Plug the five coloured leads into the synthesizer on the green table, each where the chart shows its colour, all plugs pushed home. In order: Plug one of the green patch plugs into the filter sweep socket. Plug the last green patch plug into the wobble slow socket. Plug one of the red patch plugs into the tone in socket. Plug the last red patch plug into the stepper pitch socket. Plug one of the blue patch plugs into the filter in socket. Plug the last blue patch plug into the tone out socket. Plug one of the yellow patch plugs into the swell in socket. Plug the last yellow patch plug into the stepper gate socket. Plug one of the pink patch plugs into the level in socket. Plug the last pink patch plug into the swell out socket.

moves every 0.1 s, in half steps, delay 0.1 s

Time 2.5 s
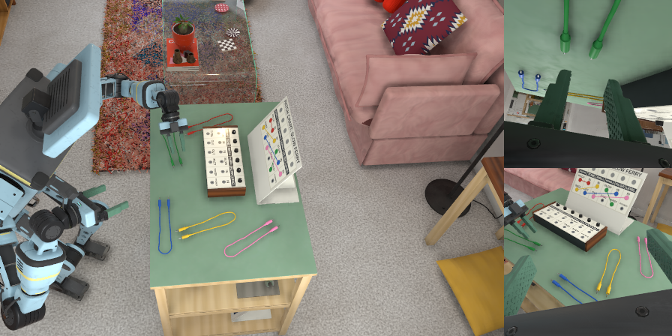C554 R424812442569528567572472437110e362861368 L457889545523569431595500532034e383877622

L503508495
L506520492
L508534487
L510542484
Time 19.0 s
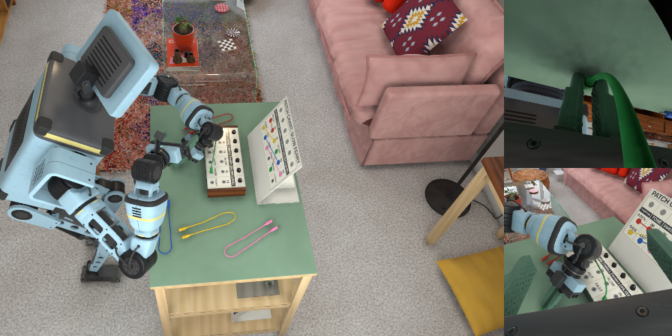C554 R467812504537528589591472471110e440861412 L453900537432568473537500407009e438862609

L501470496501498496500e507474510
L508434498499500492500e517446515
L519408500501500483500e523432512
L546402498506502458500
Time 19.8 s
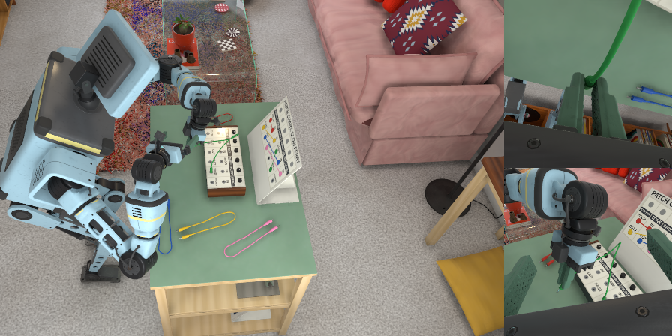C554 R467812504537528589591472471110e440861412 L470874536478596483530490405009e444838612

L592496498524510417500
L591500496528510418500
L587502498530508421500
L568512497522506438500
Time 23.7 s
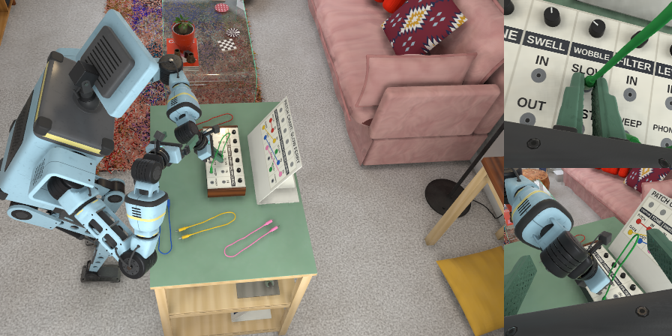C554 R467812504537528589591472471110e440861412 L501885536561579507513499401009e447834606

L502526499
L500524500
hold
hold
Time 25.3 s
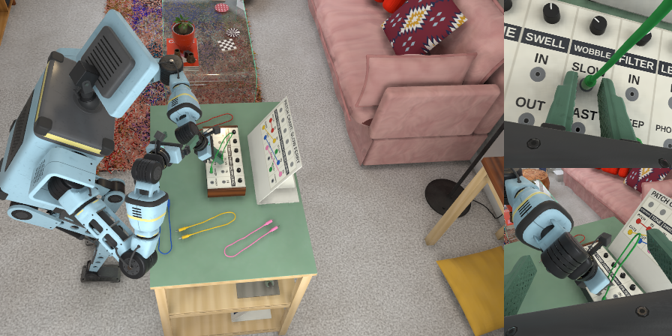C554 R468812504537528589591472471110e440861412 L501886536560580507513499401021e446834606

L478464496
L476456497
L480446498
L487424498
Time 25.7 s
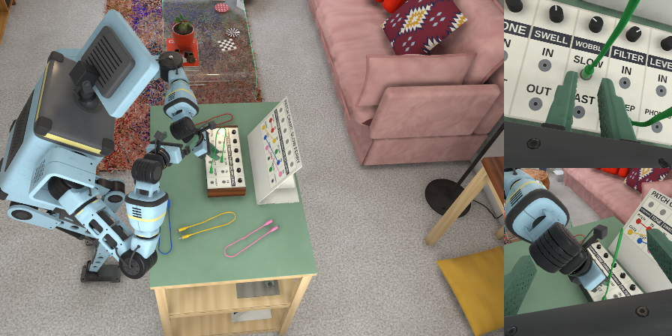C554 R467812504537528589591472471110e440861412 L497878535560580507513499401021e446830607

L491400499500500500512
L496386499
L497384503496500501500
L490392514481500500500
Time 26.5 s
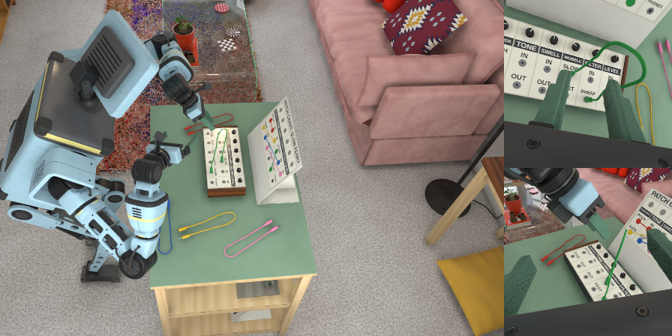C554 R467812504537528589591472471110e440861412 L490838543558580482513469406033e437819628

L464508564435500541500
L463528562444500554500
L463550562453500563500
L463580562466502572500
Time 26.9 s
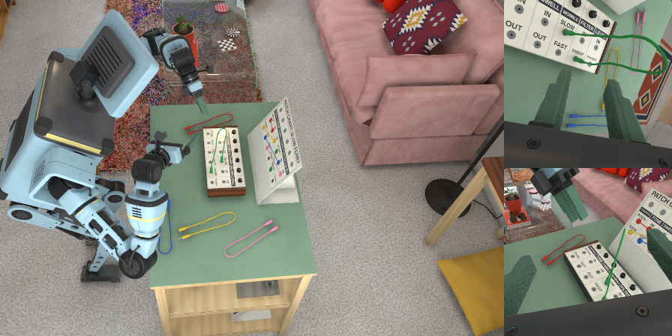C554 R467812504537528589591472471110e440861412 L481841557531578446532438428033e424833645

L463602562480502576500
L460614561496502579500
L460618561508504579500
L464620558521504573500e516524478
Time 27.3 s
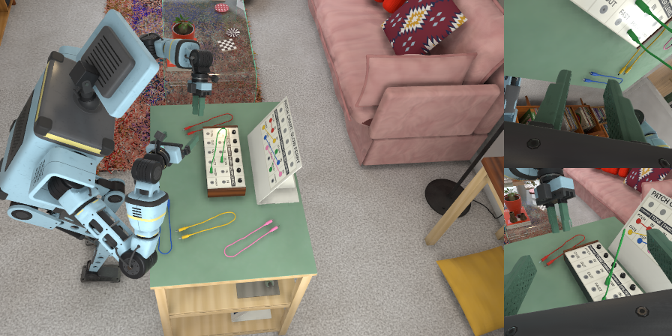C554 R467812504537528589591472471110e440861412 L474859569492577437559453435033e420842648

L468616552531504564500
L478596536526504542500
L487576519517502522500
L494546508
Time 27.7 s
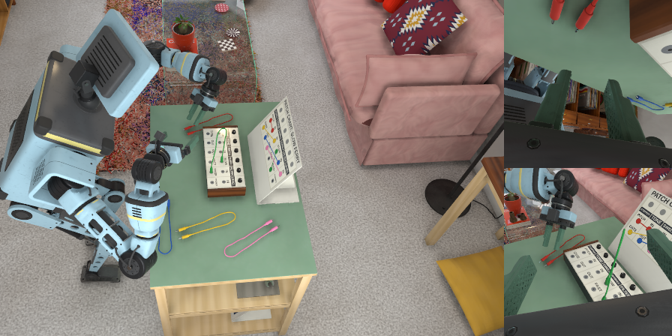C554 R468812504537528589591472471110e440861412 L468883580455574450570495429033e424848643

L497524505
L500508500502500499500
hold
hold
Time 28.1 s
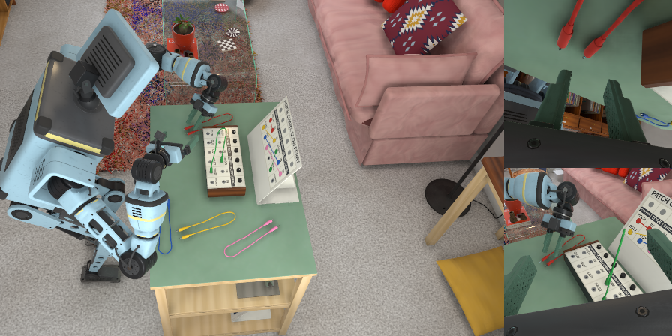C554 R467812504537528589591472471110e440861412 L467890581452574453570500429033e424850642

L500500500
L500500500500500500488
hold
L499500498500496500500
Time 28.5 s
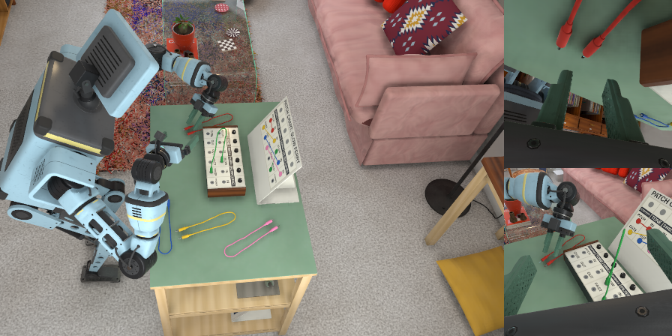C554 R467812504537528589591472471110e440861412 L467890581452575453570500429021e424850642

L499500496500492500500
L496502495500492500500
L497508497498492501500
L499516496498492501500
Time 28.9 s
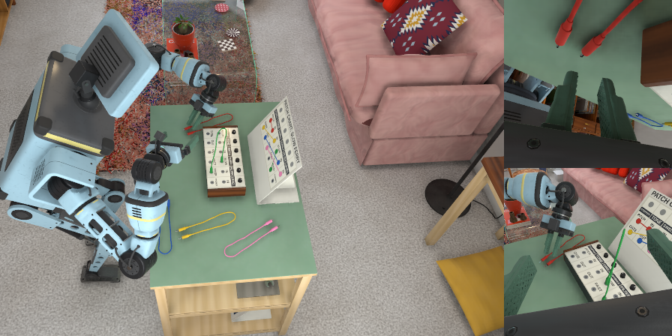C554 R467812504537528589591472471110e440861412 L467890580455574451573500432021e422851643

L499526498
L500534500
L500534500
L499530498
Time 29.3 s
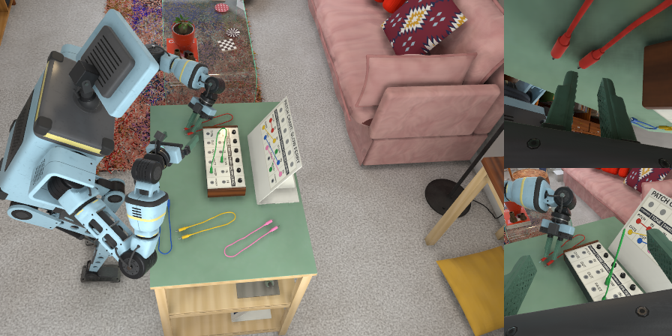C554 R467812504537528589591472471110e440861412 L466895580456574449575500434021e422853643

L500522500
L501514502
hold
L500504500
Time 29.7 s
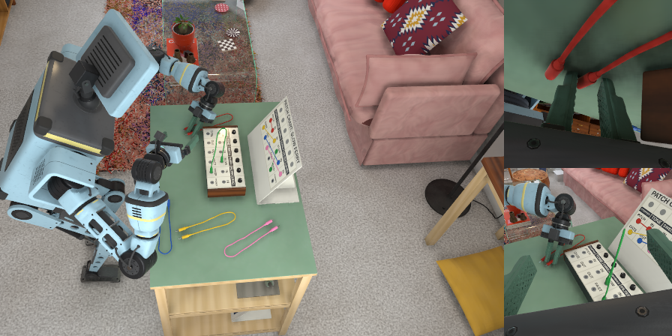C554 R467812504537528589591472471110e440861412 L466900579456574449575500434021e421855642

L500504500502500499478
hold
L500504500500500500500
hold
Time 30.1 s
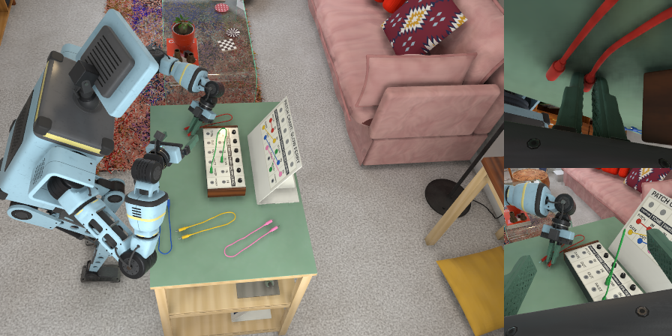C554 R467812504537528589591472471110e440861412 L466900580456574450575500434010e421855642

hold
hold
L501492497
L501478497
L501444497499500496500
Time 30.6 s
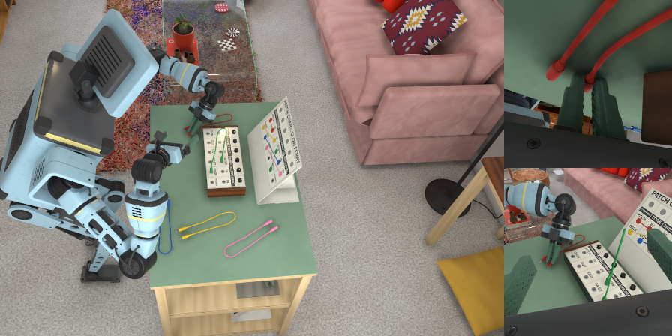C554 R467812504537528589591472471110e440861412 L466900579456574449575500434009e422855642

L505412496496504489500e503458516
L518390490494512468500
L528382483491518446500
L536382476491526432500
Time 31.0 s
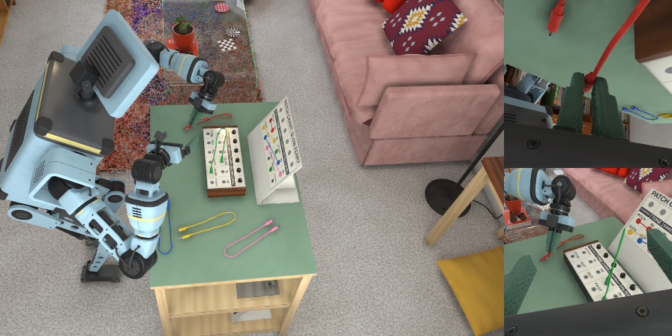C554 R467812504537528589591472471110e440861412 L468883578463578449572490431009e422847645

L540394475495530424500
L542424474500532420500
L544456473506532420500
L544482473515534422500e492492509
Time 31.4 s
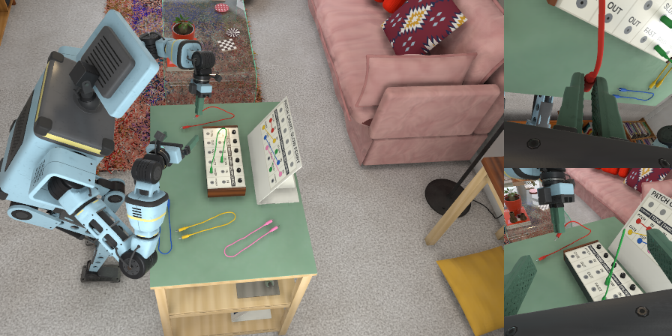C554 R467812504537528589591472471110e440861412 L477861573499587450539454420009e421839647

L544496473522534424500
L542502474528532424500
L542510474533530427500
L541532477539526431500
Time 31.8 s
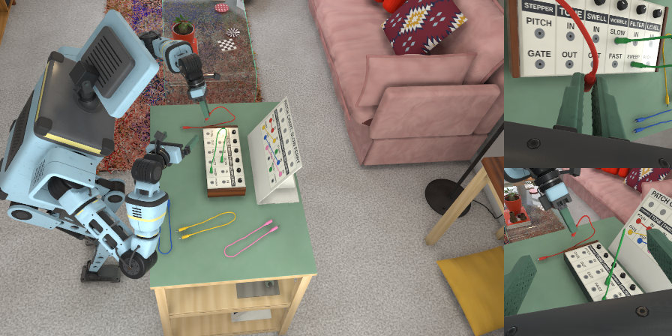C554 R467812504537528589591472471110e440861412 L486858567538583458489459409009e421838648

L537554478540522439500
L526570483530514457500
L514576491518508478500
L505560496508502491500
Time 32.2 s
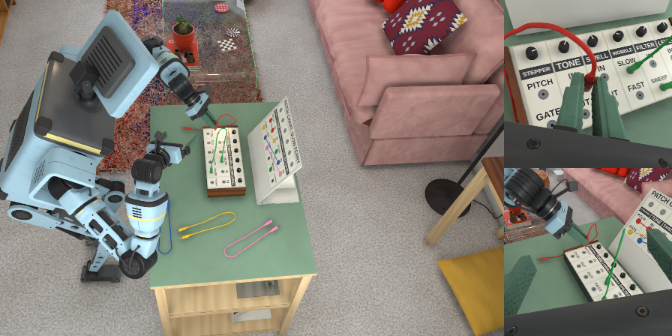C554 R468812504537528589591472471110e440861412 L494870562567568471462497407009e421847646

L502538499
L500518500
L498506501500500500500
hold
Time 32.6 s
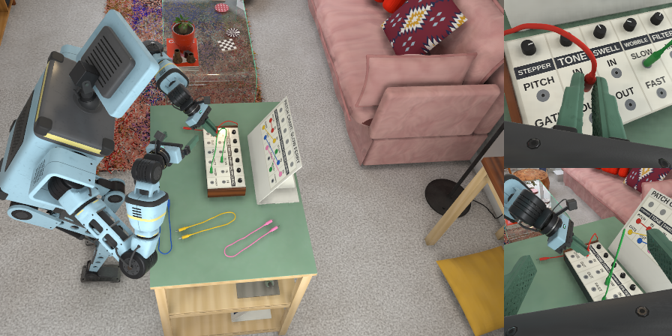C554 R467812504537528589591472471110e440861412 L495877562568567471462500408009e421850645

L501500502
hold
L504502499
L510504497
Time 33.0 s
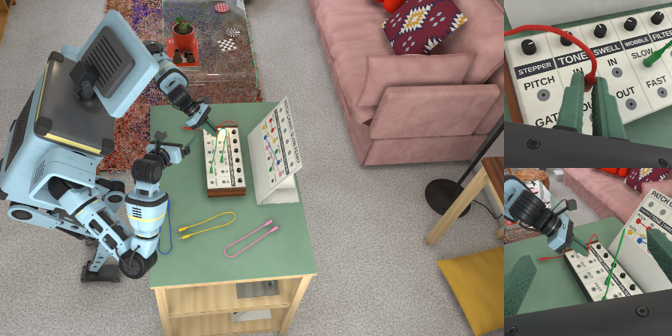C554 R467812504537528589591472471110e440861412 L495877562569567471462500408009e420850645

L514508498
L516510497
L513512496
L508512498
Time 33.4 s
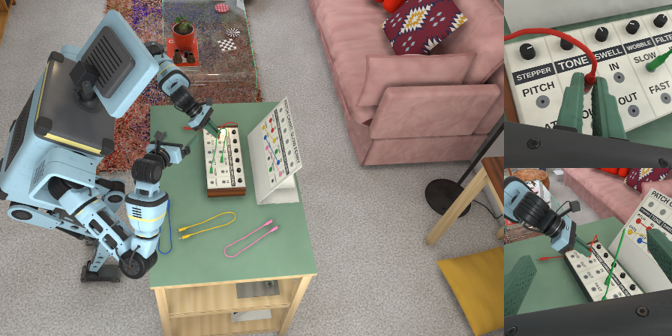C554 R468812504537528589591472471110e440861412 L497879561568567471462500408009e422850644

L502512499
L500514500
L500514500
L500514500
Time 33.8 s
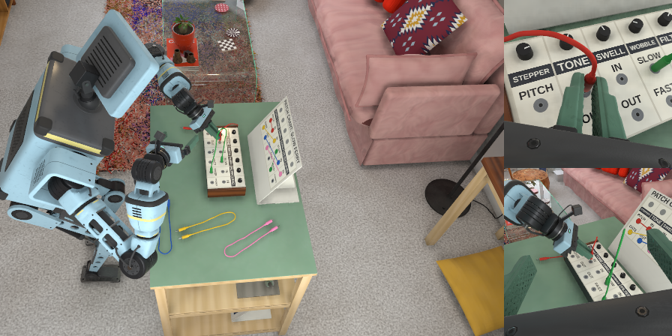C554 R467812504537528589591472471110e440861412 L498882561569567471462500408009e422852643

L500512500
L501510502
hold
hold
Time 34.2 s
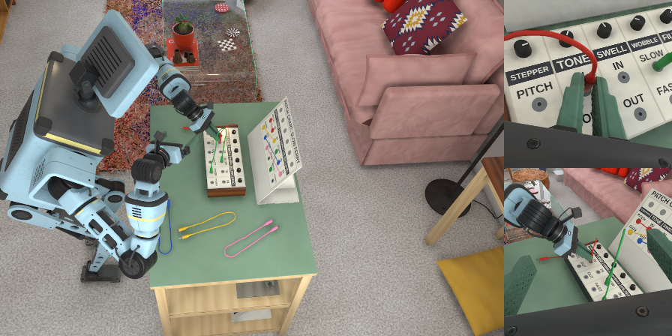C554 R467812504537528589591472471110e440861412 L498883561569566471462500408009e421853643

L501514502
L501520502
L501522502
L501526502
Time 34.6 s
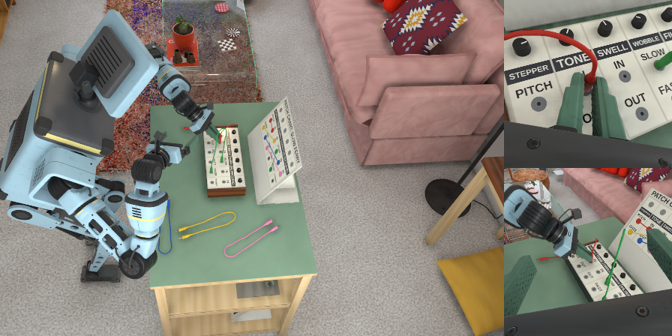C554 R467812504537528589591472471110e440861412 L498884561569566471461500408009e421853643

L501528502
L501530502
hold
hold
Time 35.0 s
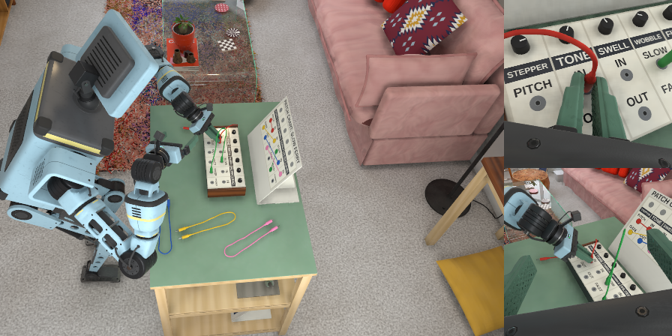C554 R467812504537528589591472471110e440861412 L498886561570565471461500408009e420855643

hold
L501514502
L499506503
hold
L501504502501500504512
hold
